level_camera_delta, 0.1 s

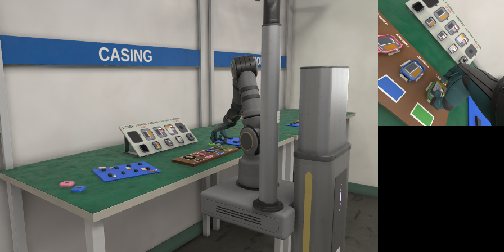R 136 331 1520, 0 100 0, -77 0 64, 12, tips 14 22 90, 14 56 92, 5 37 58. Base. Camera 364, 0 15 99, 100 2 0

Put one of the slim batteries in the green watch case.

R502502502500501500498t500501499i500497499m500500500 B500500500
